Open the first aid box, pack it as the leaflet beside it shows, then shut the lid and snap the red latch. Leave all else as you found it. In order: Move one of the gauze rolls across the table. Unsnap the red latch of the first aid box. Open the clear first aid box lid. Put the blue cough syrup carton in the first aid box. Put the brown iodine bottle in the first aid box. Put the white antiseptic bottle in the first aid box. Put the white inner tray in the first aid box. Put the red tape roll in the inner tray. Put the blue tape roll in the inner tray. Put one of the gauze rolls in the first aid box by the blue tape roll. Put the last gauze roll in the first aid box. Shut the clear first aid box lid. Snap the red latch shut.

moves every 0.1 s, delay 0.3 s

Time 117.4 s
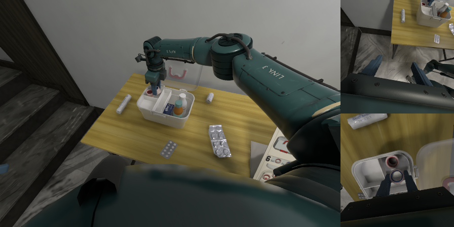C551 R484624383494600502535500594035e537549330 L390593287528577557590500457080e376513191 E481551

R501508499504499513500
R501506499504499513500
R500505499504500512500
R501505500504500511500
R501505500504500510500
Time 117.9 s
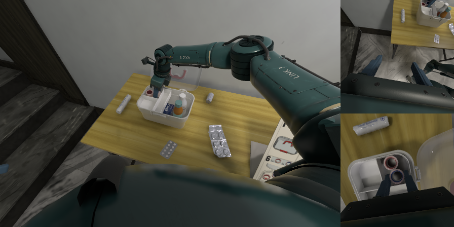C551 R485628383474596509535500594035e552550331 L390593287528577557590500456080e376513191 E481551

R501504500503500509500
R500503499502500506500
hold
hold
R500502500499500499510
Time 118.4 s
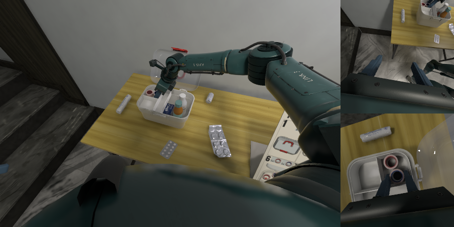C551 R485630383459590516535500594035e561553330 L389593287528577558590500456080e376513191 E481551

R500502500499500499504
R500499500
R501487499
R502473499
R504465499
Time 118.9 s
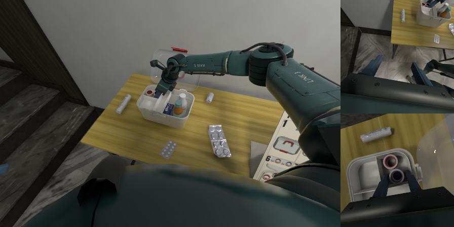C551 R485629383459590515535500594039e561553330 L390593287528577557590500457080e376513191 E481551

R508466497501502501500
R519472493501508502500e530476496
R530479488501515502517
R538485486501518503500
R541489486502518503500
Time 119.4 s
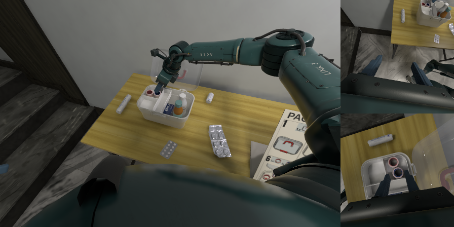C551 R490615382459589518539499592039e570544330 L390593287528577557590500456080e376513191 E481551

R544492488502518503500
R545495489501518503500
R546498490501518503500
R545502490502518503500
R544506494502518502500
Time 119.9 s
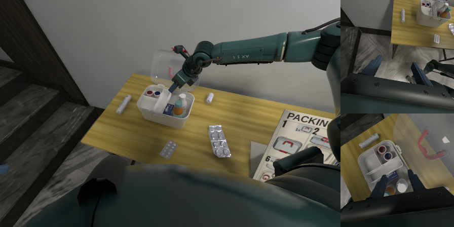C551 R511609375463586534567499574056e593538321 L390593287528577557590500456080e376513191 E481551

R543508499501518502500
R543511504501518503500
R541513508502518503500
R537517511502518503500e509505490
R532519514502518503500e503505496
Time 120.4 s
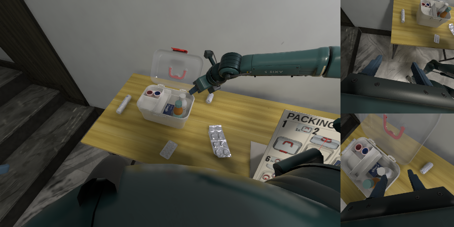C551 R537613373474583549589502546056e608540309 L390593287528577558590500456080e376513191 E481551

R525522516502518503500e498506502
R520525517502518502500
R515528518502518502500
R512528519502518503500
R510529519502518503500
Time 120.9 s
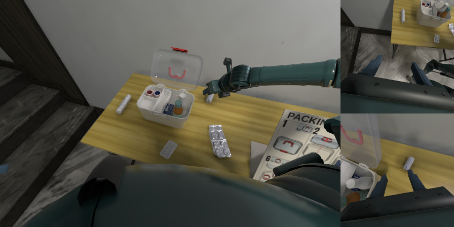C551 R550622380486581557598505518056e609543307 L389593287528577557590500457080e376512191 E481551

R508528518502517503500
R505518511
R502506504501504500500
hold
R499500499500500500500
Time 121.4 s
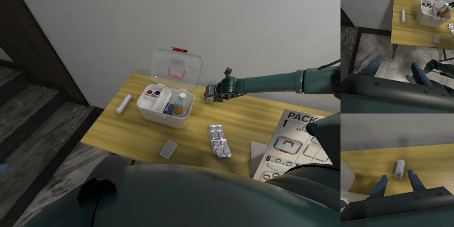C551 R555636389499579562599509489056e602552313 L390593287528577557590500457080e376512190 E481551

R500502500
R501511505
R502519510
R502522513
R501519512500499500500e486508508
